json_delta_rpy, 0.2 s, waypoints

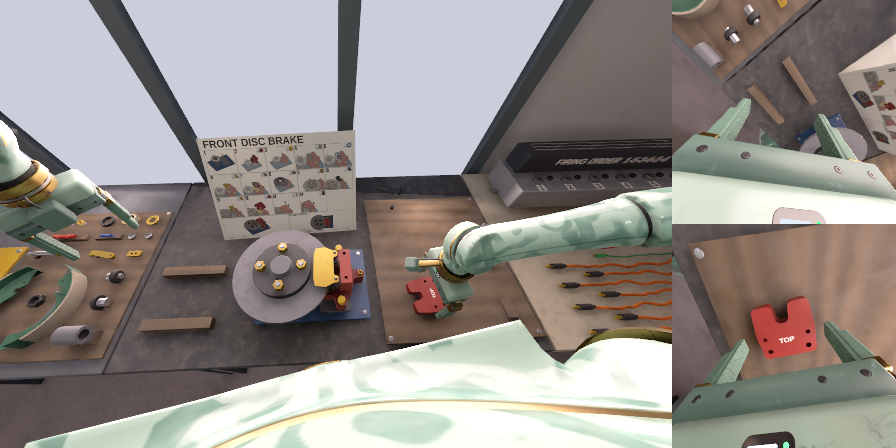R 257 -288 51, -1 1 -100, 100 -4 -1, 106. L 430 368 246, 0 0 -100, 53 -85 0, 89. Base. Head -12 54. Camera 117 -15 601, 57 -12 -81, -21 -98 0

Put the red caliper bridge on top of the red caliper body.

{"right": {"position": {"x": 1.2, "y": -2.4, "z": -18.6}}, "left": {"position": {"x": 0.2, "y": 0.2, "z": -0.2}}}
